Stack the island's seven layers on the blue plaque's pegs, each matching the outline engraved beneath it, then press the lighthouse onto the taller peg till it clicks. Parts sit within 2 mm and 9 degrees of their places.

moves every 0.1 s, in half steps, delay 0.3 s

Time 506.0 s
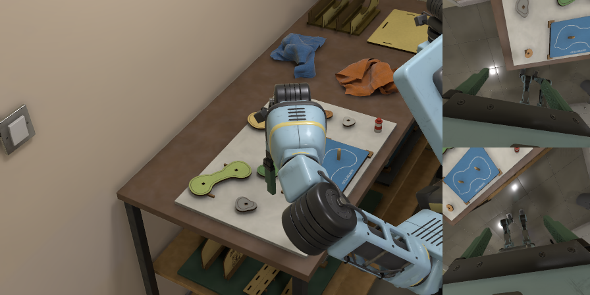C540 R607735568500600500582500557110e676709588 L520753511501600500581499558110e525703434

hold
B504498505
B514494517
B527489533
B539484547
B548480558
B553479564
B554479566
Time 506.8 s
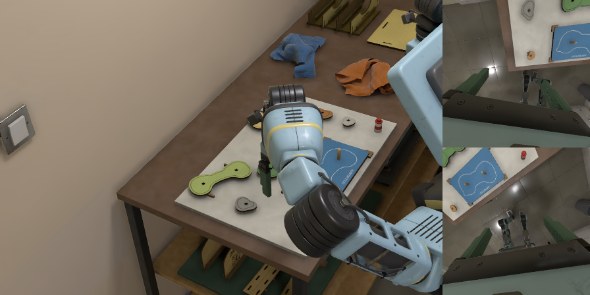C540 R596735574500600500576500565110e663709601 L514753510501600500576499565110e526703434

B551480563
B545482555
B535486543
B523491528
B510496512
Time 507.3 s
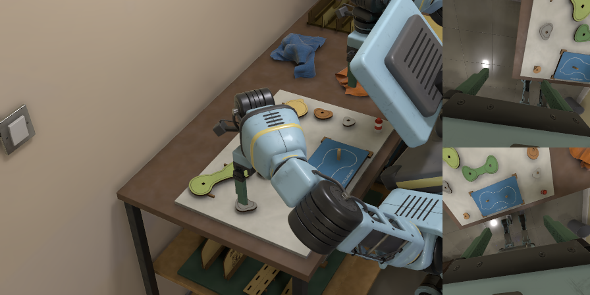C540 R562735588500600500559500581110e621709629 L498753506501600500558499581110e528703435

hold
hold
hold
hold
hold
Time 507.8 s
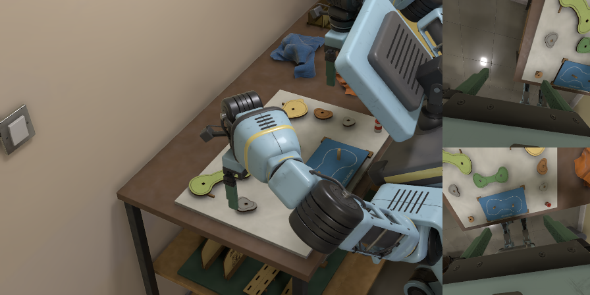C540 R555735589500600500555500584110e612709634 L495753504501600501554499584110e528703435

hold
hold
hold
L497500497
L495498491503500500500
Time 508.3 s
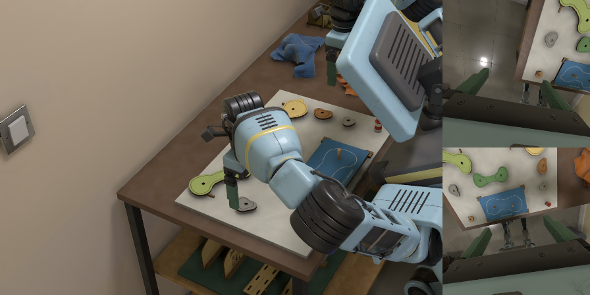C540 R555735590500600500555500584110e612709634 L495753505501600500554499584110e528703435

L491494484504502502500
L488492476504502502500e508508479
L484492468507502502500e511510473
L481494463508502500500e510516466
L479494457510504502500e508522462
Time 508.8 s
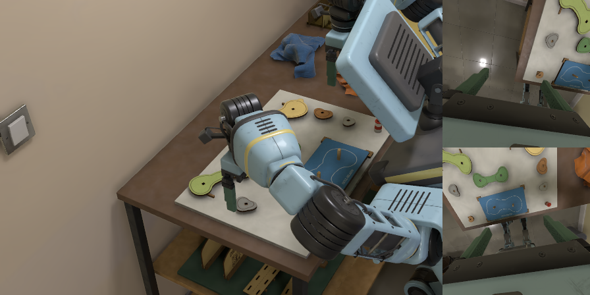C540 R555735590500600500555500584110e612709634 L493752501500600503555497584110e529705432

L478494453510506502500e510528458
L476498448513506502500e513532455
L475502444514506503500e513538452
L478506441515510502500e512546451
L478512441515512502500e509554454
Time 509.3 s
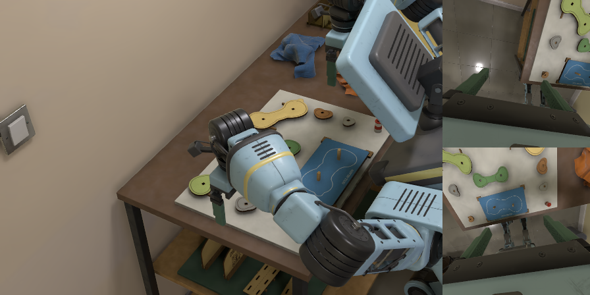C540 R555735590500600500555500584110e612709634 L487750489499599513558490581110e532711421

L477520443515514502500e507560455
L478526447518516502500e504568458
L480534453520520504500e498576463
L481542463520524504500e494582470
L481548474521526502500e489582480
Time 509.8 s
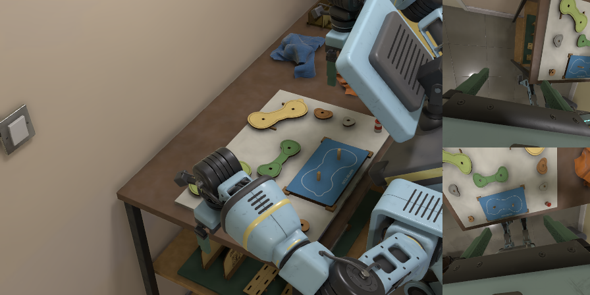C540 R555735590500600500555500584110e612709634 L480754474500595530568478570110e534727408

L481554488523530504500e485582490
L481558504522534506500e476588501
L484558521521536508500e471590510
L486558538522542509500e464584523
L487556556522546512500e458578537
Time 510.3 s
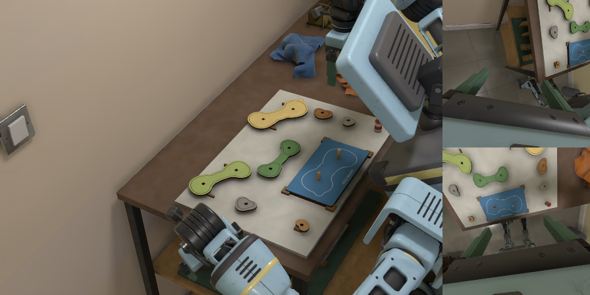C540 R555735590500600500555500584110e612709634 L475767468507587549584469544110e530751403

L490548575521548513500e452574551
L493540589521552516500e448564562
L496532602521554519500e445554573
L502522613518554519500e445544584
L506516620516554520500e444530593
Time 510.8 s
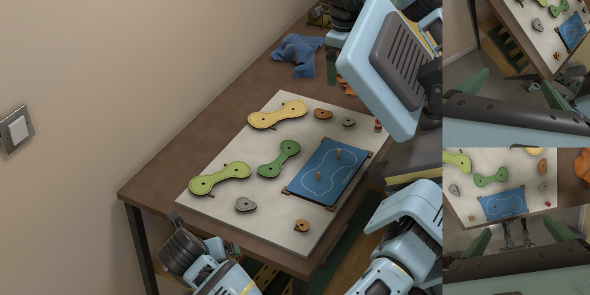C540 R555735590500600500555500584110e612709634 L472781485522577560597475496110e518773415

L510510625513552520500e447514599
L513508628509548519500e451500603
L514506626504544516500e457488606
L516508619498538515500e462476603
L515508609494532514500e473468597
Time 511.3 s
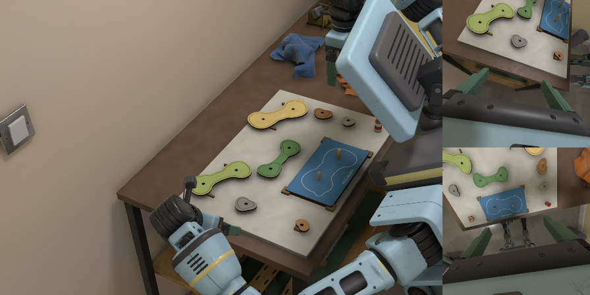C540 R555735590500600500555500584110e612709634 L474786519538574555584496446110e504779441

L511508597491524514500e480462587
L510508587488520514500e486458584
L506508577484518515500e493454580
L503504568484516518500e497452576
L502500558485512519500e500452568
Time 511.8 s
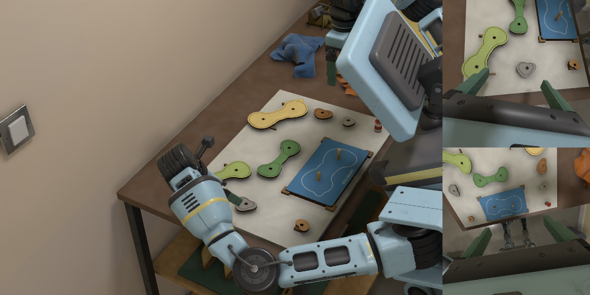C540 R555735590500600500555500584110e612709634 L478788548542583538565502424110e496770468

L498496551485510519500e506450560
L494494544484510521500e511448558
L493490537485508522500e511452556
L492486532487506521500e515460546
L491484525487506521500e515460546
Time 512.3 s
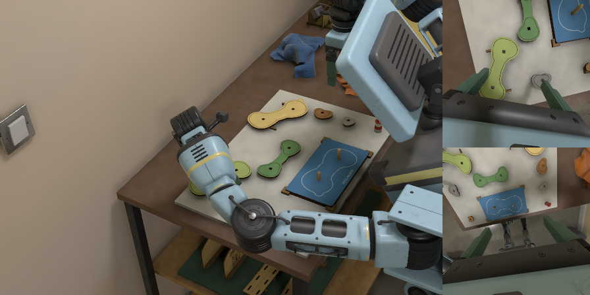C540 R555735590500600500555500584110e612709634 L478788563530593519554500416110e497756487

L489482521488506519500e517460536
L488482517489504518500e516464532
L487482512491502517500e516470526
L488482511492502515500e515472522
L490484510494502514500
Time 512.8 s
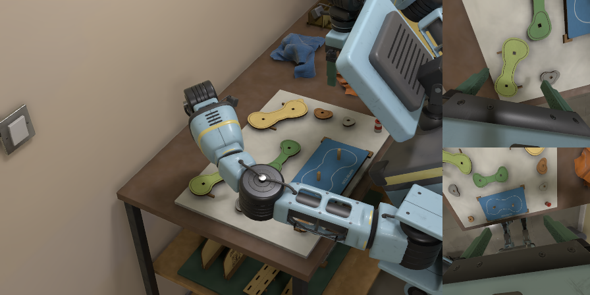C540 R555735590500600500555500584110e612709634 L476784570512599506550499413110e502745499

L493486507495502510500
L496490504496502507500
L496494501497500506500
L499498501
hold
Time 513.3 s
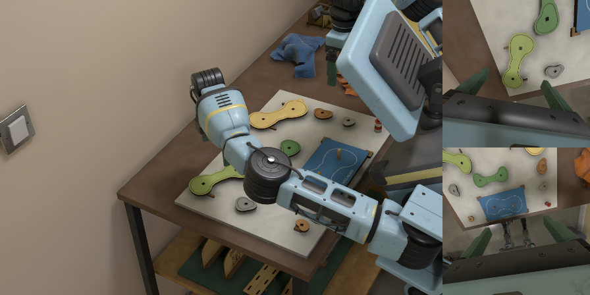C540 R555735590500600500555500584110e612709634 L473780572502600501548500412110e505741503

hold
R499502501500500500460
R490514512500504500500
R478528529500512500500
R463544545500536500500
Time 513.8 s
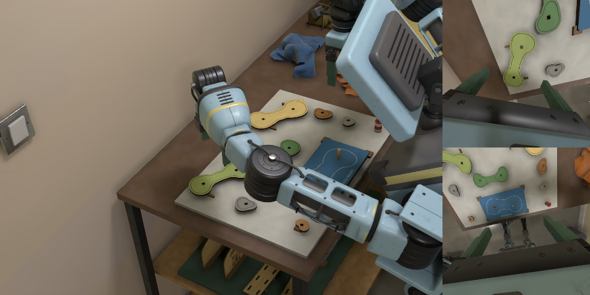C540 R555735590500600500555500584102e612709634 L473780573500600500548500412110e505740504

R453558558500560500500
R451562562500574500500e498520513
R451562562500580500500e496514507
R451560559500582500500 L500498500
R451560559500582500500
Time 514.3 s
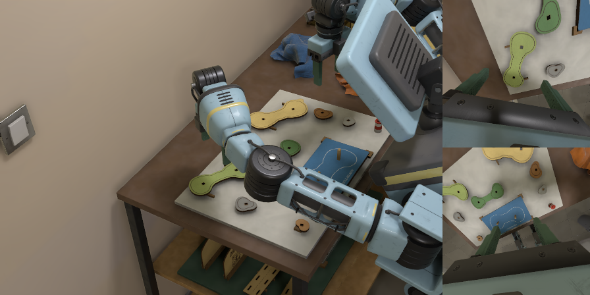C540 R545748602500600500584500555070e610715638 L473780573500600500548500412110e505740504

R451560559501582501500
R451560559501582501500
R451562559500582500500e475522496
R451562559500582500500e469524493
R453562558500582500500e468526492
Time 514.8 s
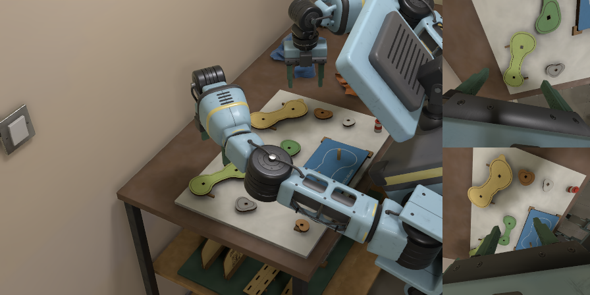C540 R532764619500600500598500479070e606721639 L473780573500600500548500412110e505740504

R456568555501580501500
R460580548501574501500
R469586537500564500500
R481574523500540500500
R493552510501516501500
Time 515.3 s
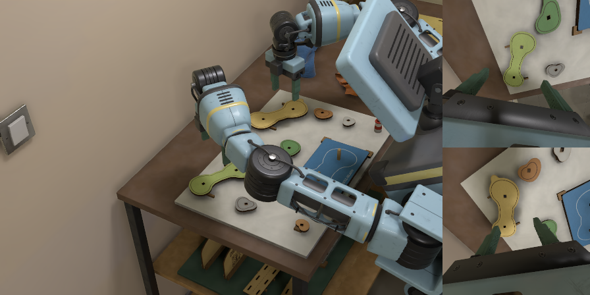C540 R519783635500600500556500417070e597730637 L473780573500600500548500412110e505740504

R499526501
R500508500
hold
hold
R500520503
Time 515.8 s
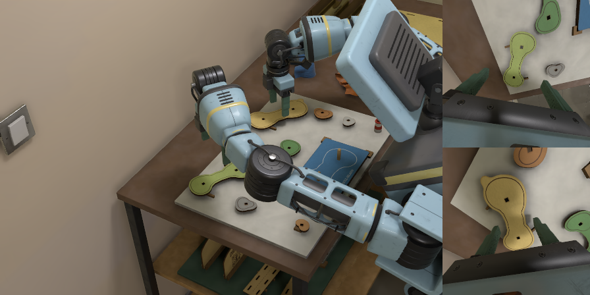C540 R517796638500600500540500408070e594736637 L473780573500600500548500412110e505740504

R498538504
R497538503
R499524501
R500512500
hold
hold
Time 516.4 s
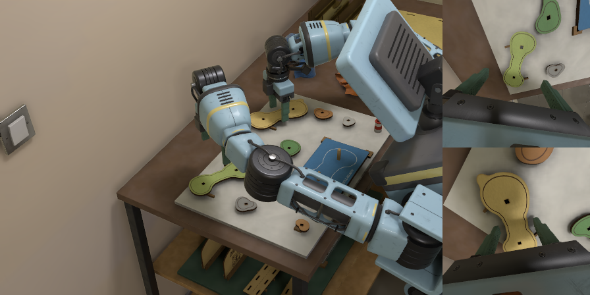C540 R516802639500600500540500408070e594739638 L473780573500600500548500412110e505740504

hold
R501500499500500500460
R501500499500500500460
R500500500500500500460
R500500500500500500460
R500500500500500500490
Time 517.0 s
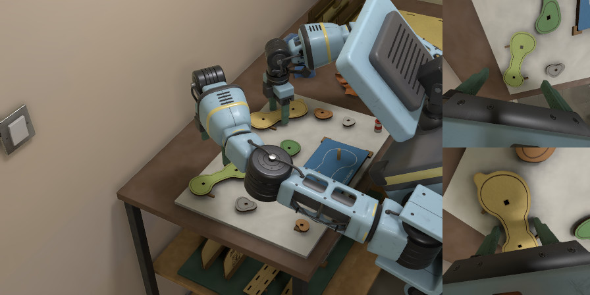C540 R517803638500600500540500408060e594740638 L473780573500600500548500412110e505740504

R500500500500500500490
R500488500500500500490
R500466497500498500500
R505448485500480500500
R517440465500448500500e516462499
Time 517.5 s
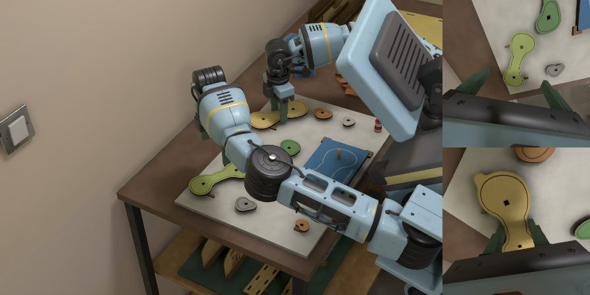C540 R517802638500600500540500408049e594739638 L473780573500600500548500412110e505740504

R524450453500424500500
R524468450500412500500
R524486450500406500500
R523496448500406500500
R523498448499406499500e507498504
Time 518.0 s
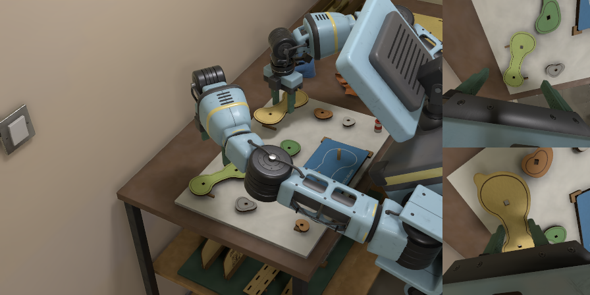C540 R521790629499600500581501441049e598732639 L473780573500600500548500412110e505740504

R524498450499406499500e507498504
R526498449500404500500e507498504
R526500449500404500500
R523500448499406499500
R523498448499406499500
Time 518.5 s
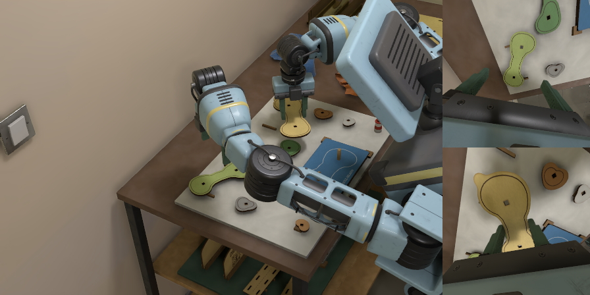C540 R528789615500600500596500527049e601732641 L473780573500600500548500412110e505740504

R523498448500406500500e496504498
R524498450500406500500e497498497
R524498450500404500500e496504498
R523500448500404500500e492508497
R523500448499406499500e489506494
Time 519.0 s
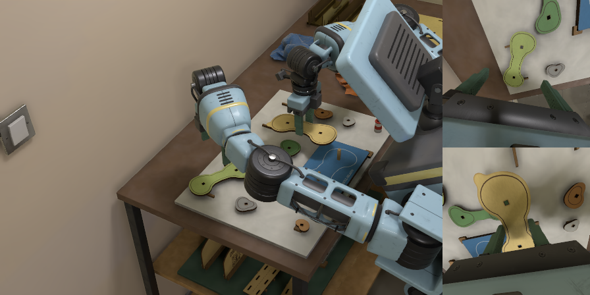C540 R534789600500600500538500593049e600733641 L473780573500600500548500412110e505740504

R523500448499406499500e489506494
R524500450500412500500
R524500450500422500500
R523502451500432500500e478526491
R521506455500454500500e475544493
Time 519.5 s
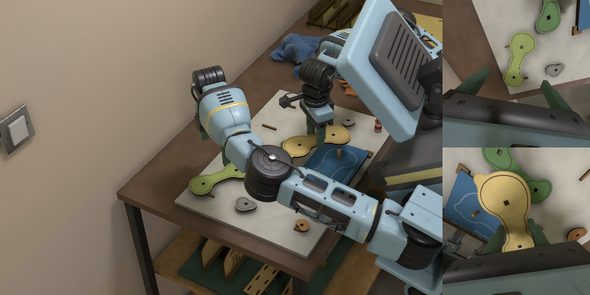C540 R541789586500600500452500588049e597735639 L473780573500600500548500412110e505740504

R520510460500478500500e478540494
R512508475500492500500e486520494
R505504490e496500496
Re500500500
hold
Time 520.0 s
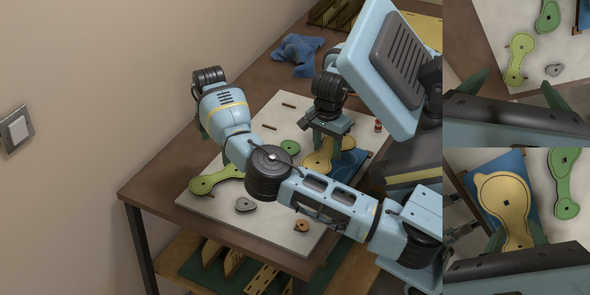C540 R546790575499600501423499564049e592743637 L473779573500600500548500412110e505739504

L500498500500500500460
R501506499 L501520501500500500460
R502514496 L500544503500500500460
R502518496 L497570503501500499471e488530490
R500520497 L499584501e488536487
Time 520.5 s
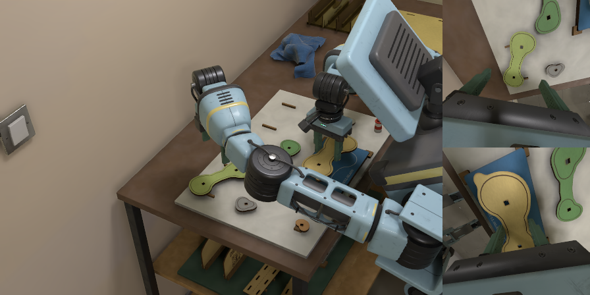C540 R546791575500600501423499564049e592743637 L473781573500600500548500412087e505741504

R500532500 L499580499
R501546499 L500566500
R501542501 L500546500
R500530500 L500526500
R500514500 L500510500
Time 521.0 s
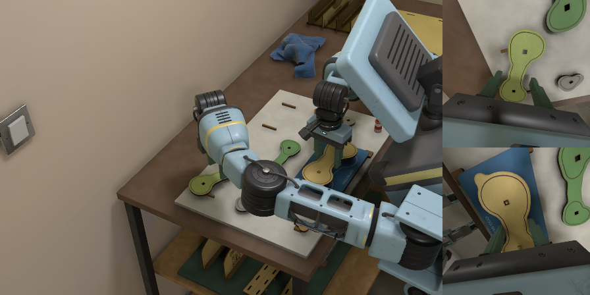C540 R546799574499600501423499564049e591747638 L473801573501600500548500412058e502750502

hold
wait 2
L500498500
hold
L501498499
L501498499
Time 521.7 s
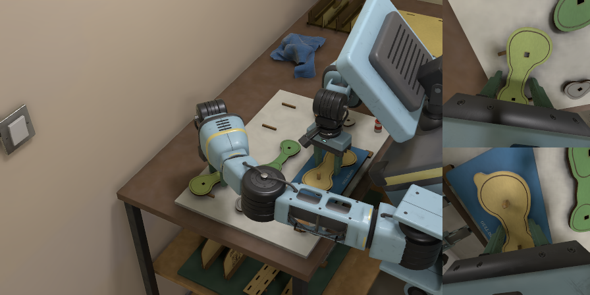C540 R546803574500600500423500564049e591750638 L473805573501600501548500412058e502752502

hold
L500500500500502500500
hold
hold
R500504500500500500516 L500500500500500500460
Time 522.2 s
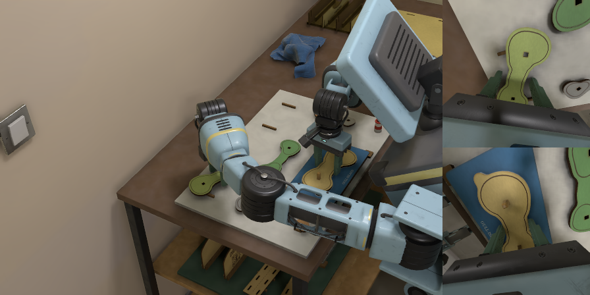C540 R546803574500600500423500564049e591750638 L473804573501600501548500412058e502752501

L500500500500500500460
L499500501500500500460
L500500500500500500461
R503500500 L500496500
R501482501e503484500 L501478499
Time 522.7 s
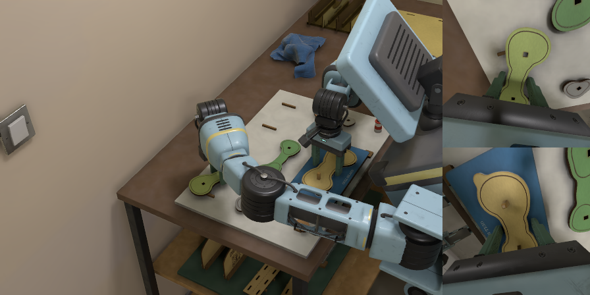C540 R546803574500600500423500564065e591750638 L473804573501600501548500412038e502752501

R501458510500504500500e508470503 L510454502500498500500e503488497
R501444542500524500500 L544438503501492501500e499462487
R503444577500548500500 L583438504500488500500
R504462598500564500500 L610456504500482500500
R505486608500574500500 L626482506499478499500
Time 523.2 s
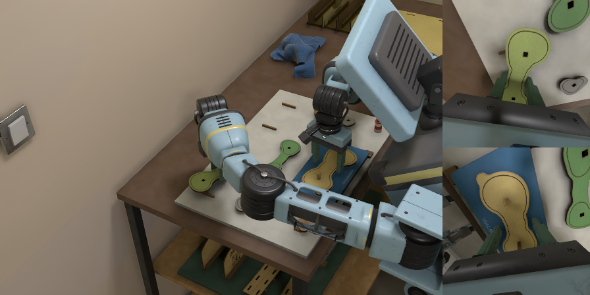C540 R546797576500600500425500567065e594745640 L475798573501600501549501413038e502748500

R503498609500578500500e567498539 L631498506499478499500e501488499
R505500611500580500500e564496533 L633500507501478499500e505484506
R505500611500580500500e558500528 L634500506501476499500e509482516
R503502609501578499500 L633500505499476499500
R503508609503574500500 L631500506500478497500
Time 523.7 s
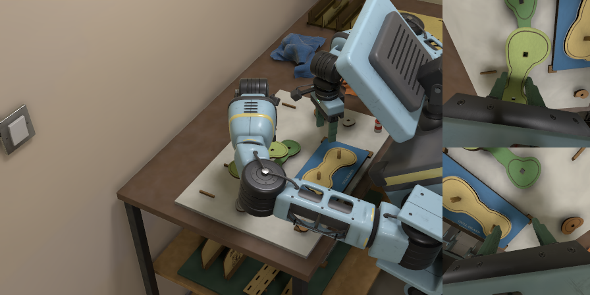C540 R547790604500600500482500598065e612743651 L507790574500600501564501423038e502742497

R505516605501566501500 L626504506500482497500
R503524577500542500500 L597508505499490499500e519490535
R501530542500516500500 L561512504500496500500
R499522517 L528508501
hold
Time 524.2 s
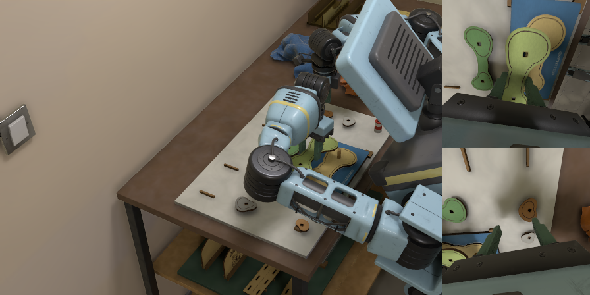C540 R549792634500600500549500587065e623746656 L542790575500600500577500437038e507738507

hold
hold
hold
L500502500
L500504497499500499500
L502506496499502499500
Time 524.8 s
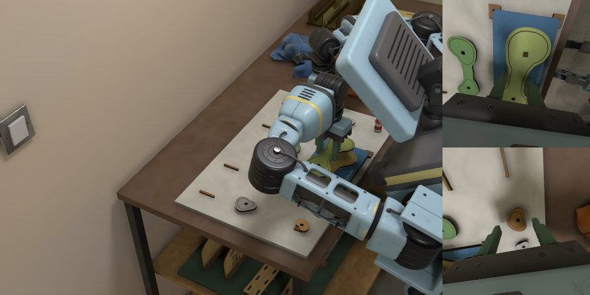C540 R549796637500600500551500586065e624748656 L547791575500600501578500438038e508738508

L503506497
L501510499
L500516500
L500530500
R500500500500502500500 L500540500
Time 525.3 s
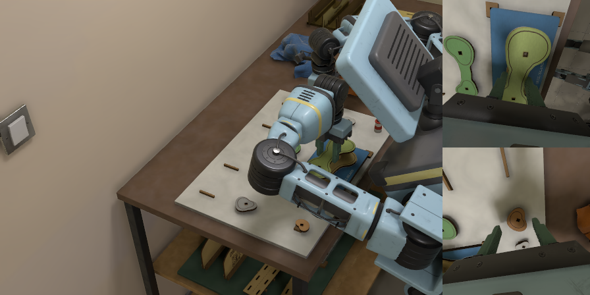C540 R549796637500600500551500586065e624748656 L548793575501600500578499437038e508739508

L500538500
L500526500
L500510500
hold
hold
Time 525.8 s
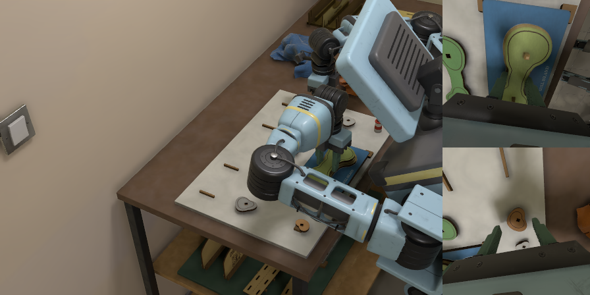C540 R549796637500600500552500586065e624748656 L548801574501600500577499437038e507744509

L500502500500500497512
hold
L500502500500500500500
hold
L499498501
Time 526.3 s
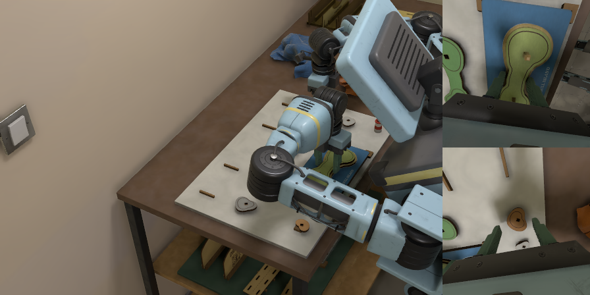C540 R549796637500600500552500586065e624748656 L548801574502600500577498437049e506744509

L496478501
L486454505e504472496
L448446521500496500500e502472490
L405452539500492500500e502486496
L381480548500490500500e501504504
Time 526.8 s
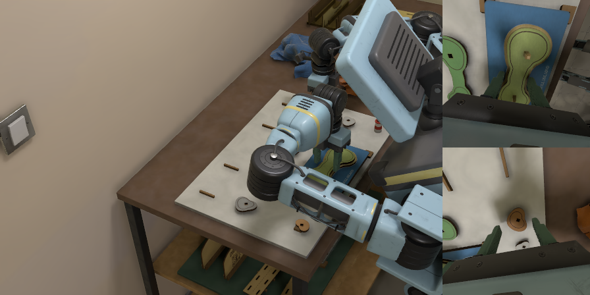C540 R549796637500600500552500586065e624748656 L546797575502600500577499437049e507741508

L380508547500492500500e504512513
L414530534
L454540518500498503500
L483528508
hold
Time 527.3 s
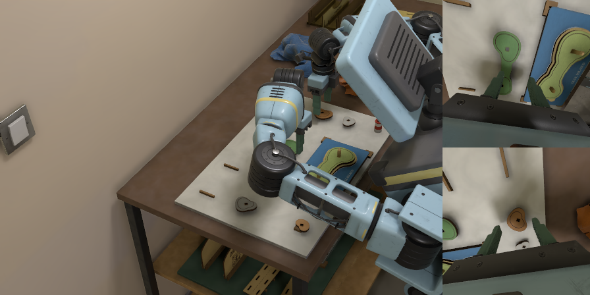C540 R549796637500600500552500586065e624748656 L519794586502600500581498442049e508742510

hold
hold
L500518500
L500534500
L500534500
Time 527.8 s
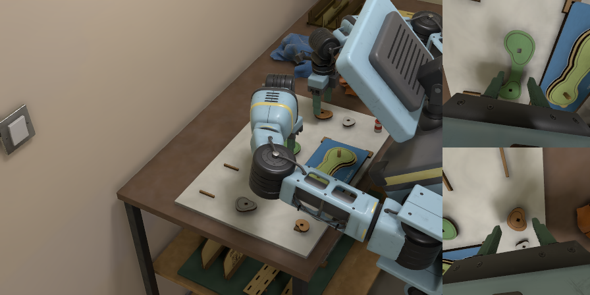C540 R549796637500600500552500586065e624748656 L517797587501600500582499442049e508744511

L500524500
hold
L500504500
hold
hold
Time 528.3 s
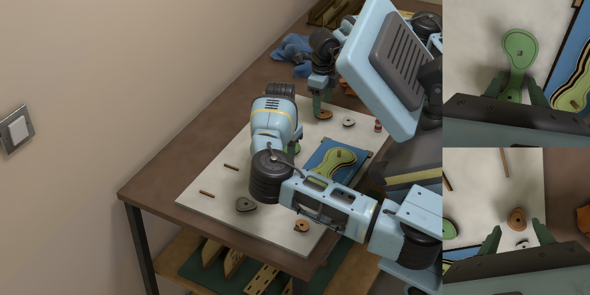C540 R549796637500600500552500586065e624748656 L517804587501600500582499442049e507748511

L500500500500500500460
L500500500500500500460
L500500500500500500460
hold
hold
hold
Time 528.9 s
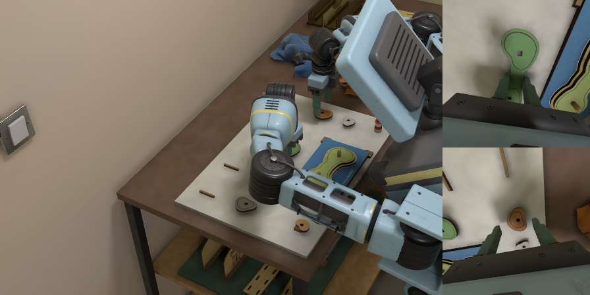C540 R549796637500600500552500586065e624748656 L517804587501600500582499442026e507748511

L500486500500498500500
L503466500
L509452497501476501500
L516454493501438501500e504464493
L522462491500414500500e506462495
L526474490500406500500e504472496
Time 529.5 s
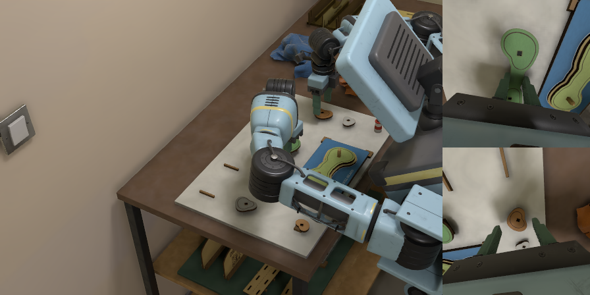C540 R549796637500600500552500586065e624748656 L518798587500600501586500449026e507745510

L529482490500402500500e504476496
L529488490501402499500e504476496
L530492488501402499500
L530492488501402501500
L532496487500402500500e504478493
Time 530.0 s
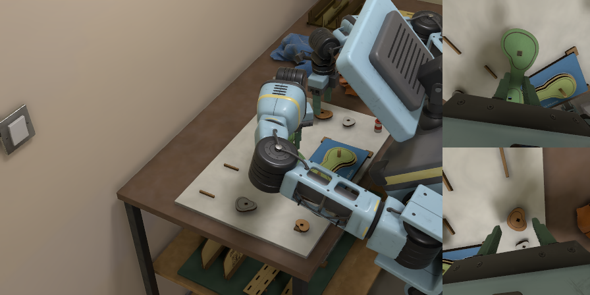C540 R549796637500600500552500586065e624748656 L525791584500600500594500534026e508737509

L533498488501402499500e506476495
L533500488501402499500e507476496
L533500488500402500500e509476497
L532500487500402500500e509474495
L533500488501402499500e511472498
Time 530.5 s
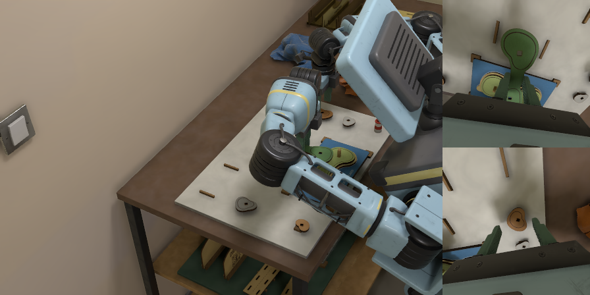C540 R549796637500600500552500586065e624748656 L534790581500600500529500596026e510731507

L532502487501402499500e513470496
L534502487503404500500
R500500500 L534506487501420501500
L534510487500450500500
L526508490500476497500
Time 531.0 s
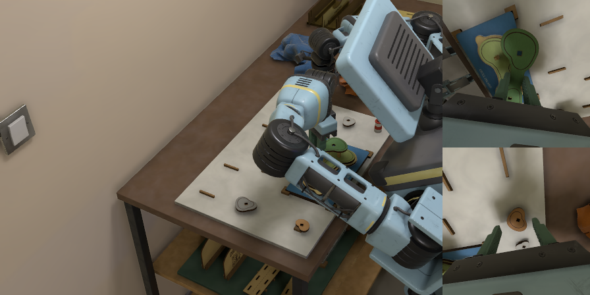C540 R549796637500600500552500586065e624748656 L543790577501600500441500581026e513723507

L512504495
L501500499500498500500
hold
hold
R500518500 L500502500500502500500
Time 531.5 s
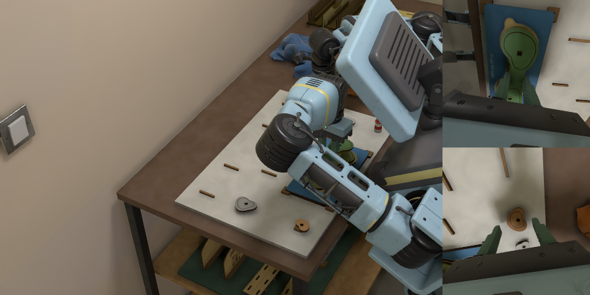C540 R549796637500600500552500586065e624748656 L548792575501600500423501563026e514721507

R497534500 L499506499499502499500
R499534501 L499512499
R500524500 L497516500
L500524500
L500534500e497510506
R499500501 L499532501500500500500e500506506
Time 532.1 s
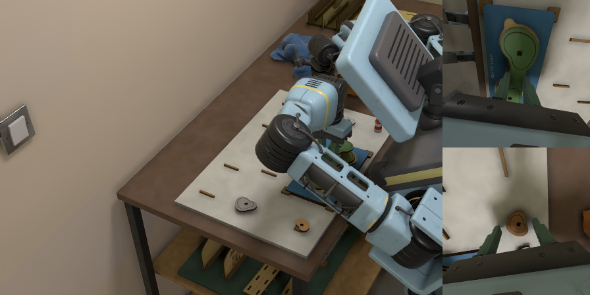C540 R549802637500600500552500586065e624751657 L548794575502600499423502564026e514722507

L500520500e498508504
L500508500e499504501
L500504500
hold
hold
